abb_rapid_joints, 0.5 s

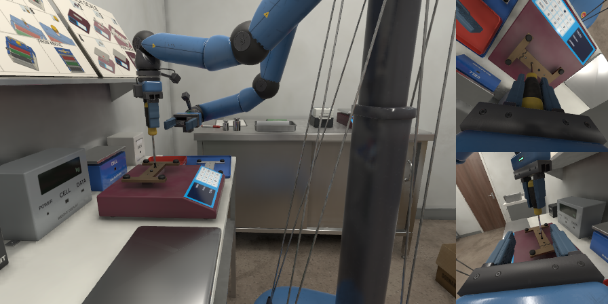R joints 38 8 67 83 -103 74, 472 -252 211, 40 91 -6, 91 -40 0, 70. L joints -37 41 59 0 -100 56, 545 -136 239, 0 0 -100, -33 94 0, 31. Torso joints 831. Base. Camera 463 740 363, -16 -96 -25, -99 17 -1
T_ROB_R: MoveAbsJ [38.4,8.3,67.0,82.7,-103.1,73.9], vmax, fine, tool0;
T_ROB_R: g_MoveTo 70.1;
T_ROB_L: MoveAbsJ [-37.2,40.7,59.1,-0.2,-99.9,56.2], vmax, fine, tool0;
T_ROB_L: g_MoveTo 30.9;
Set_torso [831.0];
Set_base [0.0,0.0,0.0];

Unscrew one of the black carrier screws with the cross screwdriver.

T_ROB_R: MoveAbsJ [38.4,8.2,67.0,82.7,-103.1,73.9], vmax, fine, tool0;
T_ROB_L: MoveAbsJ [-37.1,41.1,59.0,-0.1,-99.9,105.1], vmax, fine, tool0;
T_ROB_L: g_MoveTo 0.0;
